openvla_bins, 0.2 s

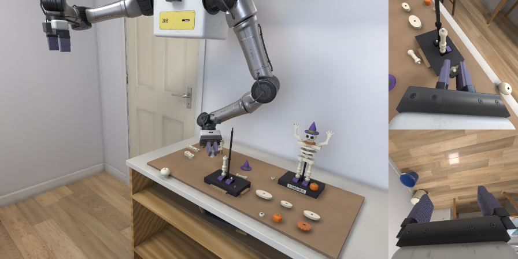R -548 -331 1047, -5 95 32, 76 24 -61, 94. L 81 97 1131, 12 78 -62, -98 1 -19, 17. Base. Camera 1366, 5 -95 -32

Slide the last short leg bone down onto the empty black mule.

128 128 128 128 128 128 255 130 105 132 126 153 137 0 128 128 128
